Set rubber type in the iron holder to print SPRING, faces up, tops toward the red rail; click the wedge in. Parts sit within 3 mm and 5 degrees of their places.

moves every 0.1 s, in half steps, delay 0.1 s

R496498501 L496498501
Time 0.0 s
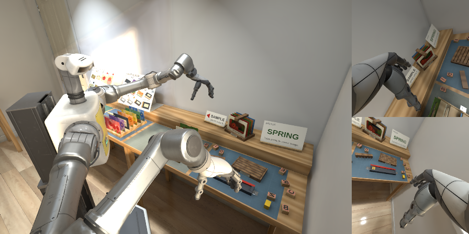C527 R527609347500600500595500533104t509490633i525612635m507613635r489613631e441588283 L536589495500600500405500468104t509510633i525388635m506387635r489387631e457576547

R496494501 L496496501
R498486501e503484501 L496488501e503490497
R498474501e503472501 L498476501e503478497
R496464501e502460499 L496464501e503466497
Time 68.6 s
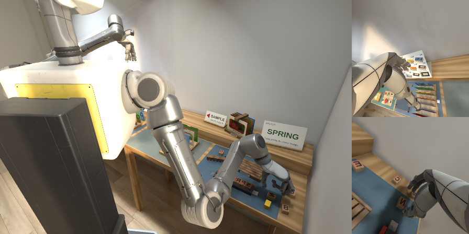C527 R603654386503600498584497447057t513514634i526587635m507587635r489544572e517620339 L426541541500600500490500401104t509510633i525388635m506387635r489387631e346528491

R499532496t501505500i500495500m500495500
R497536497t501504500i500495500m500495500
R497532499t501504500i500495500m500495500
R497526499i500495500m500495500
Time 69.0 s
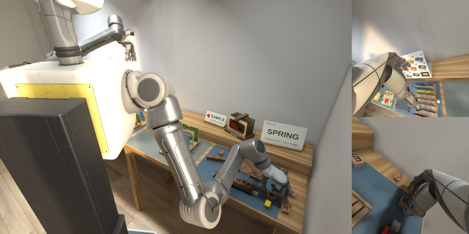C527 R603661385502600498584497447045t514520634i526581635m507581635r489544572e515621340 L426541541500600500490500401104t509510633i525388635m506387635r489387631e346528491

R497518499t501503500i500495500m500495500
R497510499t501503500i500495500m500495500
R499504498t501504500i500495500m500495500
Ri500495500m500495500
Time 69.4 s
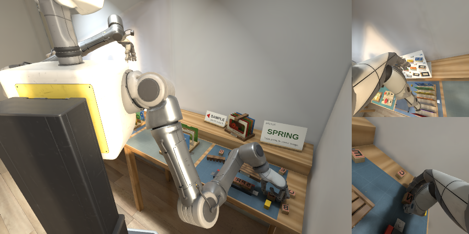C527 R603665385503600498584497447035t514524634i526574635m507575635r489544572e514622340 L426541541500600500490500401104t509510633i525388635m506387635r489387631e346528491

Rt501504500i500495500m500495500
Rt500499500i499500500m500498500
Rt501509498i499496498m499496498r500500499
Rt502519495i499491497m499492496r500500497
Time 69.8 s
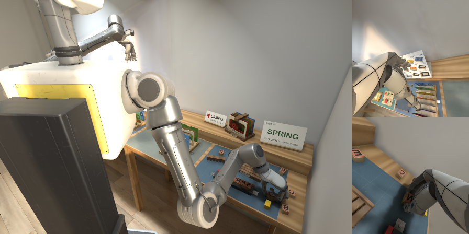C527 R603666385503600498584497447030t514525634i526570636m507571636r489544572e514622341 L426541541500600500490500401104t509510633i525388635m506387635r489387631e346528491

R497496499t503527492i499488496m499489495
R497490499t502525493r500500497
R497480499500498500500t502525493i498488497m500489496r500500497
R492460501500492500500t502525493r500500497e507488484
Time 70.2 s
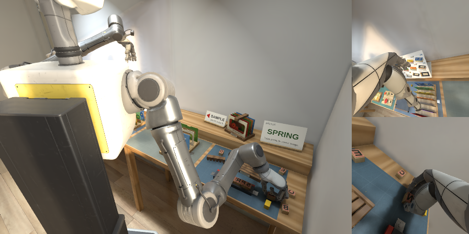C527 R603665385503600498584497447027t515527634i526570635m506570635r489544568e514622341 L426541541500600500490500401104t509510633i525388635m506387635r489387631e346528491

R482442509502482499500t502525493r500500497e507484474
R463436521503464503500t502525492r500501497e501478457
R445440534502446506500t502524493i498487496r500501497e496472446
R429460544501430508500t502524493r500501497e495464436
